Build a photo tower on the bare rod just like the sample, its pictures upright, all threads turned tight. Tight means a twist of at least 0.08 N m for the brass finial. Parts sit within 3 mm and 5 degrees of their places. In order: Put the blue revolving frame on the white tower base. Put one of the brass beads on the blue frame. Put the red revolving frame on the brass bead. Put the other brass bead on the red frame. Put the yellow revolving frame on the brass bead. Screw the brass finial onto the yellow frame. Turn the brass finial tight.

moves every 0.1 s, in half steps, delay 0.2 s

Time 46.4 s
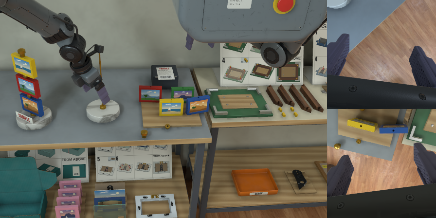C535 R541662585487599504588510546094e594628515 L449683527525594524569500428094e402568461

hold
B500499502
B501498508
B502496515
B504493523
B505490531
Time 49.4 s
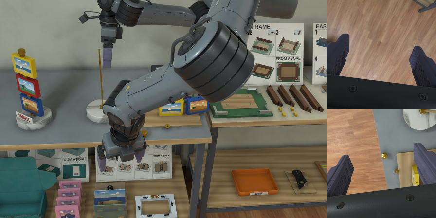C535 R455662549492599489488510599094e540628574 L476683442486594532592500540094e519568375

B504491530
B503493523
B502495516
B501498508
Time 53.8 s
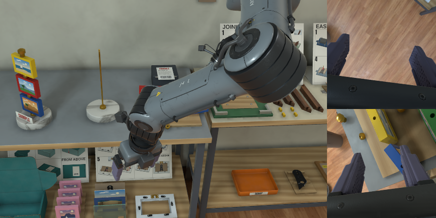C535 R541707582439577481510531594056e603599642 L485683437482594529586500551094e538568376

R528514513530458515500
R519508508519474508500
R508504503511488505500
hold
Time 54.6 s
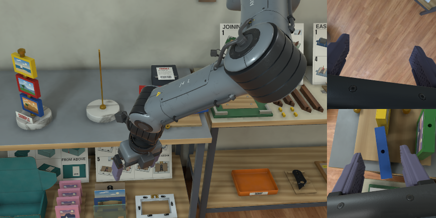C535 R550711586435573478467500594056e603599643 L485683437482594529586500551094e538568376

R496530500
R494540499500500498500
R494550499
R494552499
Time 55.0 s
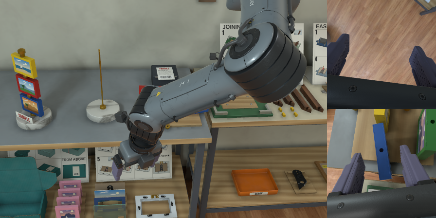C535 R549716586435573477467500594056e603601641 L485683437482594529586500551094e538568376

R496544498
R498532500
R500520502
R500512500
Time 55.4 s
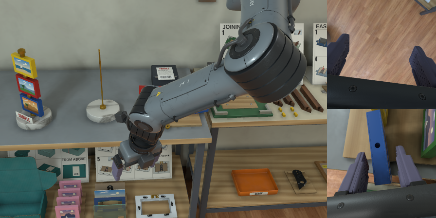C535 R548727585436573477467501594044e602608635 L485683436482594529586500551094e538568376

hold
hold
hold
R502500502500500500460
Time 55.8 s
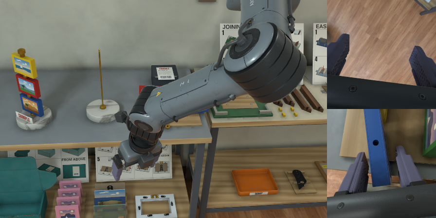C535 R548729585436573477467501594044e601610633 L485683437482594529586500551094e538568376

R500500502500500500460
R500500500500500500460
hold
R500500500500500500468
hold
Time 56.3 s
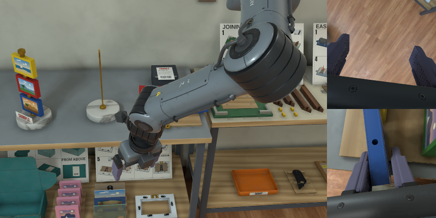C535 R548729585436573477467501594025e601610633 L485683437482594529586500551094e538568376

R500498500
R500492500
R500480500
R500464500
R500450500
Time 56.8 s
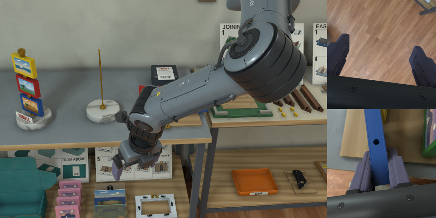C535 R548728585436573477467501594024e601610634 L485683437482594529586500551094e538568376

R500436500
R496428500
R484426500
R470430497500502502500
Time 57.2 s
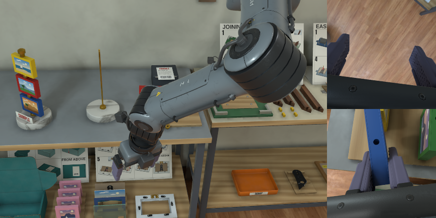C535 R548718585436574477467501594024e602603640 L485683437482594529586500551094e538568376

R449436496
R435442495500502500500
R421446495500502500500
R411446494
